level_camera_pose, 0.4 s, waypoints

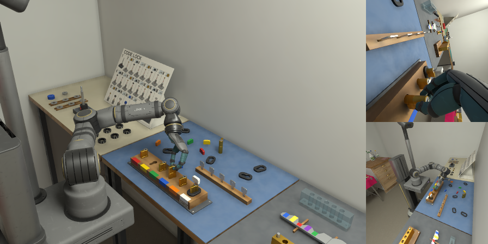R -27 746 1076, -34 87 -35, 66 -4 -75, 10, tips 13 28 105, 18 52 106, 4 51 105. Base. Camera 823, 0 47 88, 100 -1 0
R493687519466587465566496425010t500500500i500500500m500500500 B500500500

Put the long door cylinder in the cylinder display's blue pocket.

R493689519466587465566496425000t500512496i499491497m500497498
